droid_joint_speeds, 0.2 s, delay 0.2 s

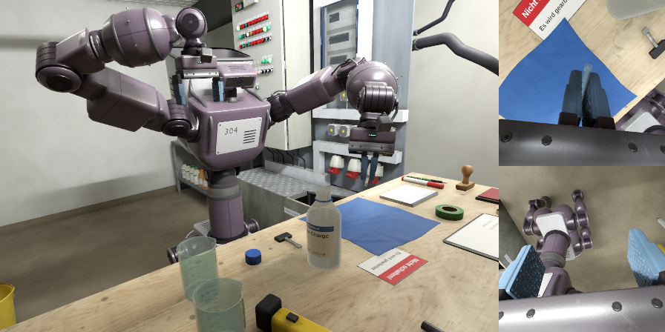R joints 149 95 -93 126 -52 99 -119, 459 -265 346, 0 0 -100, 0 -100 0, 94. L joints 124 39 -103 69 124 -54 171, 788 -23 154, 17 -36 -92, -83 -56 7, 6. Torso joints 167. Camera 1182 -594 361, -81 52 -25, 56 83 -7

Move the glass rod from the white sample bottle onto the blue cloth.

[0.00, 0.00, 0.00, 0.01, 0.00, -0.01, 0.00, 0.00, -0.05, -0.49, -0.52, -0.47, 0.27, -0.29, 0.00, 1.00, 0.003]
